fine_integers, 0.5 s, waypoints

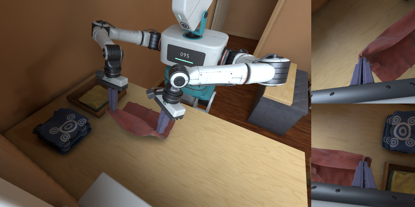R 523 -190 138, 26 0 -96, 0 -100 0, 2. L 525 68 140, 20 -12 -97, -51 -86 0, 2. Base. Camera 874 248 690, -61 -35 -71, -50 87 0
52320,-19000,13772,31124,-65,4186,235,52508,6814,13965,29487,-8010,3476,208,0,0,0

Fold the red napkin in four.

53010,-19067,13466,31126,-71,4377,544,53265,6821,13617,29481,-8004,3530,453,-2,5,2
